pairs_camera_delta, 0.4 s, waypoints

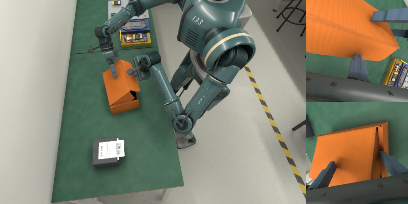R -213 -164 1071, 16 86 49, -28 -44 85, 103. L -92 -143 1029, -42 19 89, -28 -96 7, 0. Base. Camera 952, 0 -51 -86

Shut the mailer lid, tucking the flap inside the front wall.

R: position x=+1 y=+1 z=+3 rotation rx=+0.0 ry=+0.4 rz=-0.1 grip=+1 | L: position x=-21 y=+16 z=+11 rotation rx=-0.1 ry=+0.0 rz=-0.1 | base forward=+0 left=+0 turn_left=+0.0
